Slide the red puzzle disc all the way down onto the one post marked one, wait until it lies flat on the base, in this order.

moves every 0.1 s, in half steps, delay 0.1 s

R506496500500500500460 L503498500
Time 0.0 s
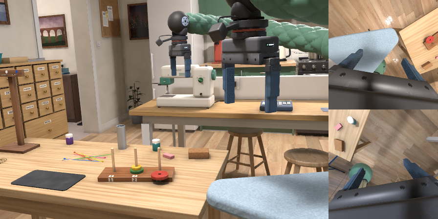C511 R516533584500600500457500590110e621487655 L540532406500600500457500590110e641505334

R513496509
R524496524500498500500e507548514
R533498529e510562516
R531498519500498500500e508532509
R528496511503498500500e505508504
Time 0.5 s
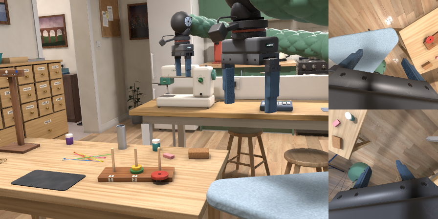C511 R520533588500600499456501590070e624497658 L540532406500600500457500590110e641505334

R526496504503496500500e503504503
R526500501e503508503
R524500503 L503496500
R517500496499498502500
R512502484
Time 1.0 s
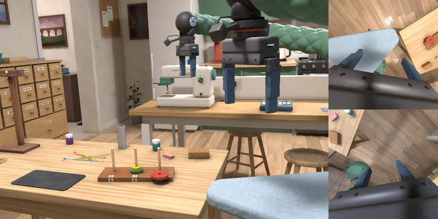C511 R524533588500600501454499589070e628491660 L540532406500600500457500590110e641505334

R508502475500498500500
R507502474501496498500
R508502475 L503498497
R510504479e461600487
R510502477499498502500e452630482
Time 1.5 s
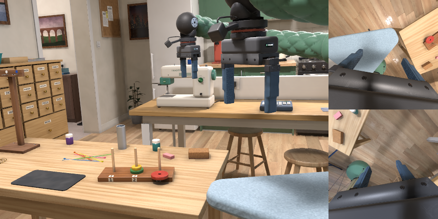C511 R524535582501600501452500588070e624499659 L540532406500600500457500590110e641505334

R505504464499496502500e433670461
R499506452500496500500e421662445
R496510441500494500500 L502498501
R493504435502494501500e428594437
R490502426500494500500e430562437
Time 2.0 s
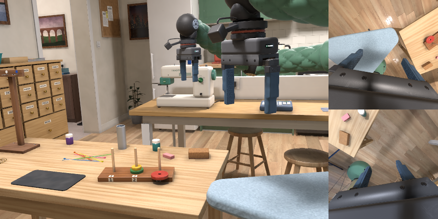C511 R523537571500600500449500586070e612527652 L540532406500600500457500590110e641505334

R490506426500494500500e439534445
R489510419500492500500e438524443
R482512408500492500500e432522435
R477514398500490500500e428522427
R477516395499490502500e429516423
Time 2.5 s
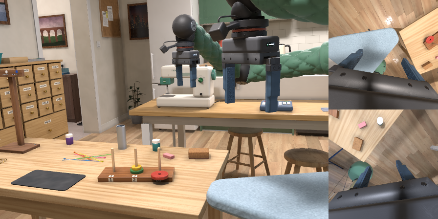C511 R518540546501600500443500582070e592536634 L540532406500600500457500590110e641505334

R477516395499490502500e435500428 L504498498
R479516397499492502500e440480435
R477516395499492502500e441470433
R476516397499490502500e444468433 L503496500
R474518398500490500500e444464427
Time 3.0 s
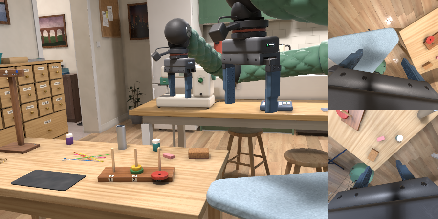C511 R511545522500600500437500578070e580532621 L540532406500600500457500590110e641505334

R473522397500490500500e446484422
R474524398499490502500e447508409
R474528398499490502500e451524404
R474530398499492502500e453522401
R475532401499492502500
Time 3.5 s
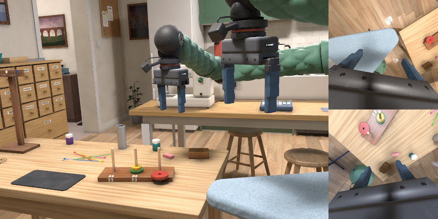C511 R503552495500600501430500572070e567529602 L540532406500600500457500590110e641505334

R476536402499490502500
R480542411500490500500
R484542427500492500500
R491534450
R496524470499498502500 L504496501
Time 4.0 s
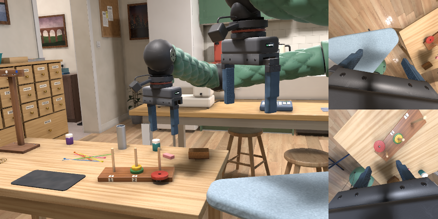C511 R497563473501600501425500566070e558534581 L540532406500600500457500590110e641505334

R499514486499498502500
R500506494
hold
R503498497
hold
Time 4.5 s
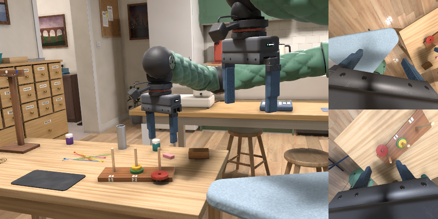C511 R496566470500600500424500565070e558536578 L540532406500600500457500590110e641504334

hold
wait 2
R506492500
R507492501
hold
R503496500
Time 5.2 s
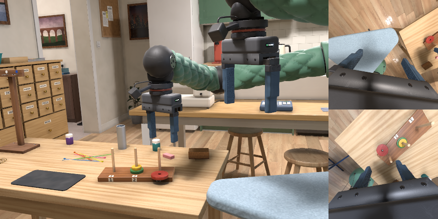C511 R497566470500600500424500565070e558536578 L540532406500600500457500590110e641504334

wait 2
R497504495
R491516486
R487538481
R487560481e496524468
R489578488
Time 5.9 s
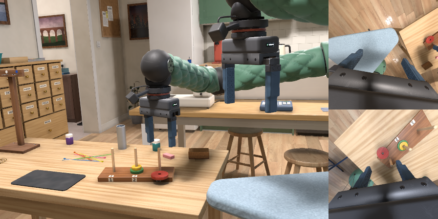C511 R494570468500600500424500565070e557538575 L540532406500600500457500590110e641505334

R497578495
R501570498
R503546500
R504528498
R504516498
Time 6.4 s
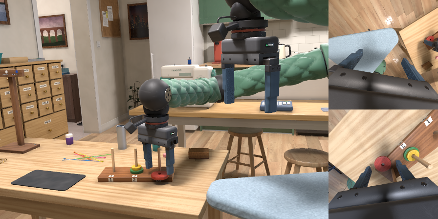C511 R493590466500600500424500565070e559545574 L540532406500600500457500590110e641504334

hold
R501498498
hold
hold
R503496500500500500466
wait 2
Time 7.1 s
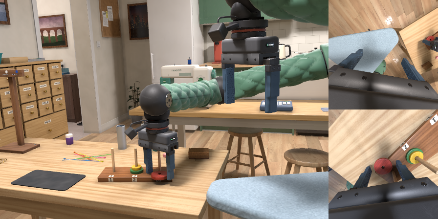C511 R493591466500600500424500565070e559546574 L540532406500600500457500590110e641504334

hold
hold
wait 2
R503486500
R503468500
R503442500
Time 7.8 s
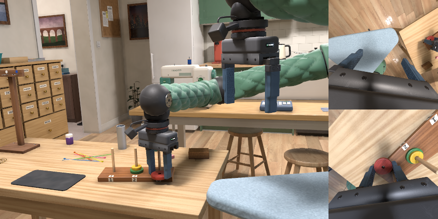C511 R493591466500600500424500565048e559546574 L540532406500600500457500590110e641504334

R503420500e488468484
R500404500
R496404502
R477422509
R450452518
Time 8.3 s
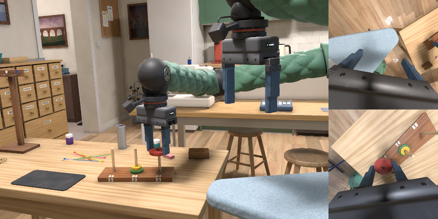C511 R492569467500600500424500565048e556536573 L540532406500600500457500590110e641505334

R427476526
R413490533
R408496536
R408496536e488480453
R417506531
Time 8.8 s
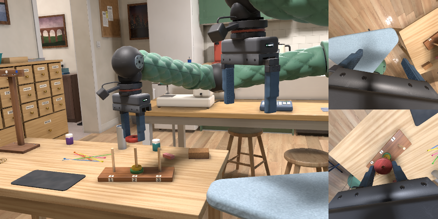C511 R473565474501600500424501565048e555532568 L540532406500600500457500590110e641505335

R435516526
R461526517
R483524507
R499516502
hold
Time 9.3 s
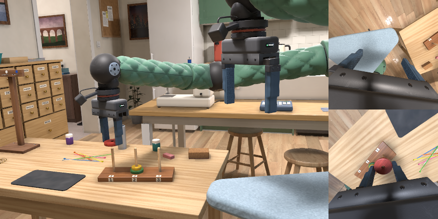C511 R458570480501600500424500565048e553531563 L540532406500600500457500590110e641505334

R503496500
hold
hold
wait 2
R503496497
hold
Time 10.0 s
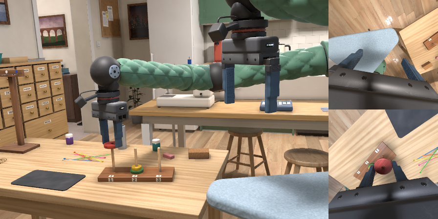C511 R458571480500600500424500565048e553531563 L540532406500600500457500590110e641505334

hold
hold
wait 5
R503502500
R503510500
R503520500
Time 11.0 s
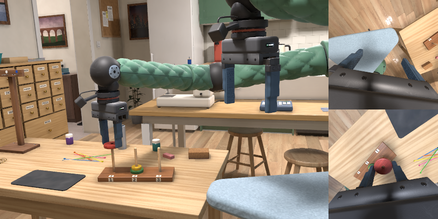C511 R458572479500600500424500565048e553532563 L540532406500600500457500590110e641505334

R504530498
R503548500
R503562500
R503560500
R504552498
